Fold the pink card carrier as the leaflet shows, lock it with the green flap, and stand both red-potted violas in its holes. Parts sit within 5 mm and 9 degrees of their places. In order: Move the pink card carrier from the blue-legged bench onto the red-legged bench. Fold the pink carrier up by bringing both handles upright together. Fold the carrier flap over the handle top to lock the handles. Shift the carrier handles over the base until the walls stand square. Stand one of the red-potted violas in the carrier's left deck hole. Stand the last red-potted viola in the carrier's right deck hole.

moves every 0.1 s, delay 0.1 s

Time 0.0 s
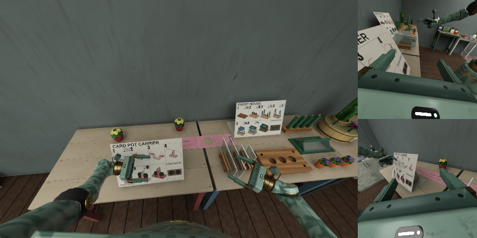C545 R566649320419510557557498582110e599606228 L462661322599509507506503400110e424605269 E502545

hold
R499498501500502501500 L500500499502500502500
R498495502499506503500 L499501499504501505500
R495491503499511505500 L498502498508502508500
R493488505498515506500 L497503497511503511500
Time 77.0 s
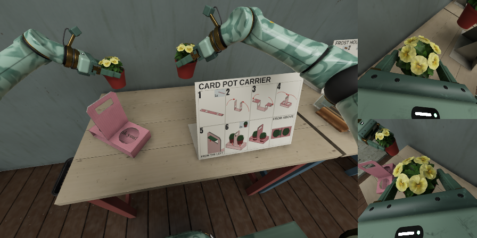C547 R504550378427558538546500589097e595536309 L433563379564557551562500422094e398539278 E489547

B492549501
B493544501
B494538501
B495532501
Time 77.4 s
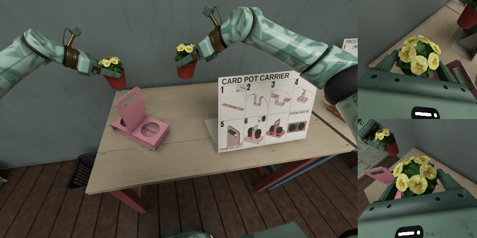C547 R504550378427558538546500589097e596536309 L433563379564557551562500422094e398539279 E489547

B497525500
B498518500
B498510500
hold
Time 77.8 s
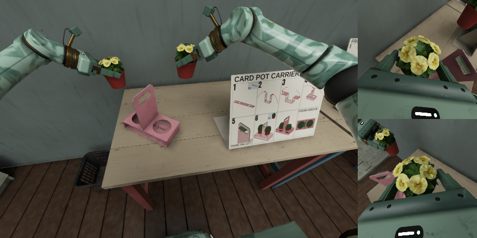C547 R504550378428558538546500589097e596536309 L433563379564557551562500422094e398539279 E489547

hold
hold
R500499499
hold
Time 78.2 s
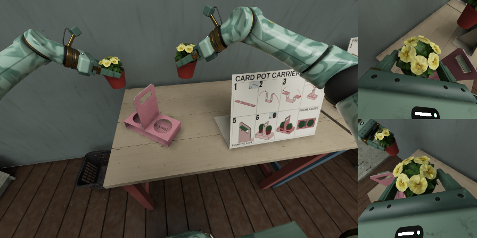C547 R504550378427558538546500589097e595536309 L433563379564558551562500422094e397539278 E489547

hold
hold
hold
hold
R499502494 L503501496500502500500
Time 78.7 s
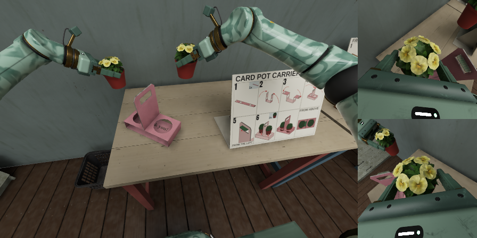C547 R504550378427558538546500589097e595536309 L433563379564557551562500422094e398539278 E489547

R497507488 L506504494500504500500
R495513482500499500500 L509508491500506500500
R494517477 L511512488500507500500
R492522471500498500500 L514516485500509500500
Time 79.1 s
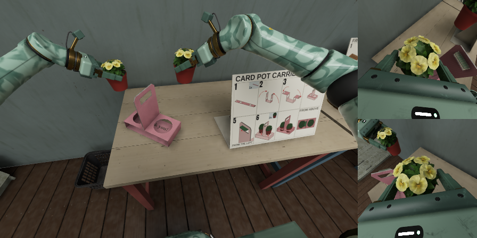C547 R503554373427558537545500589097e597537308 L435566376567558546557500418094e398540278 E489547

R490525467 L517517482501511500500
R487529465500498500500 L519519481500512500500
R485529466 L519519481500512500500
R482530469500498500500 L520519481500513500500
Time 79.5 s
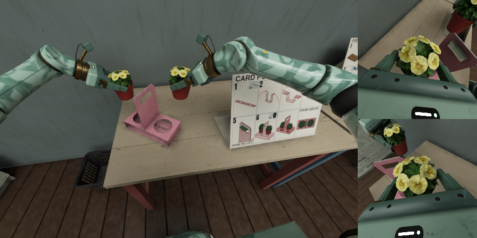C547 R498566360426557536543500590097e601542305 L442574369574558536544500410094e397545277 E489547

R479531472500498500500 L520519481500513500500
R475531475500497500500 L520520480500512499500
R474530478 L519519481500512499500
R476526482500498500500 L517516482500511500500
